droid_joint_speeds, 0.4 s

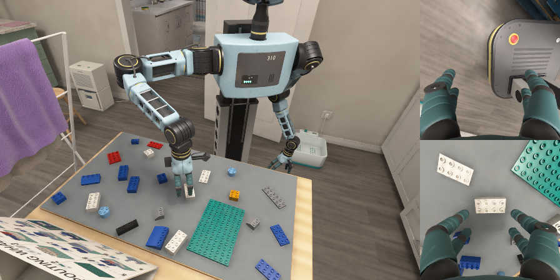R joints 101 76 -116 110 -93 75 -145, 422 -356 891, 0 0 -100, 100 -1 0, 69, tips 18 -42 131, 19 42 131, -19 42 131, -19 -42 131. L joints -35 -7 24 70 -154 43 -134, 59 268 469, 0 -17 -98, 0 -98 17, 112, tips 19 66 131, 19 -66 131, -19 -66 131, -19 66 131. Torso joints 697. Base. Camera 947 -386 1499, -76 17 -62, 20 98 3

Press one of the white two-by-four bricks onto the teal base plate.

[-0.06, -0.09, -0.15, -0.05, -0.08, -0.21, 0.03, 0.38, 0.000, 0.000, 0.000, 0.000, 0.000, 0.000, 0.000, 0.000, 0.000, 0.000, 0.000, 0.000, 0.00, 0.00, 0.00, -0.01, 0.00, 0.00, 0.00, 0.00, 0.000, 0.000, 0.000, 0.000, 0.000, 0.000, 0.000, 0.000, 0.000, 0.000, 0.000, 0.000, 0.001, 0.000, 0.000, 0.000]
